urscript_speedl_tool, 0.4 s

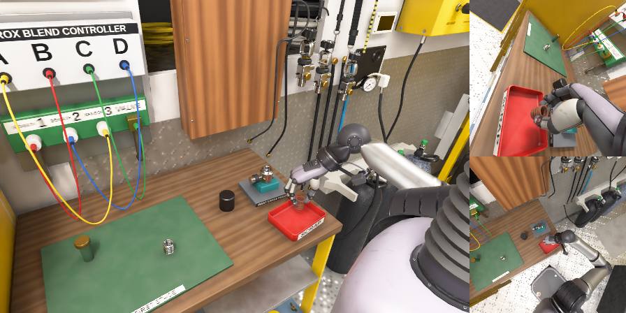R 181 475 541, 0 100 0, -100 0 4, 17, tips 12 23 104, 20 52 105, 5 53 105, -8 36 47. Base. Camera 553, 1 54 84, 100 -3 0

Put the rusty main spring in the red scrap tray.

speedl(in_tool([0.000, 0.001, 0.020, 0.00, 0.00, 0.00]), a=5)
rq_move(248)
set_thumb([0.000, 0.000, 0.000])
set_index([0.000, 0.000, 0.000])
set_middle([0.000, 0.000, 0.000])
set_ring([0.000, 0.000, 0.000])
set_base([0.000, 0.000, 0.000])
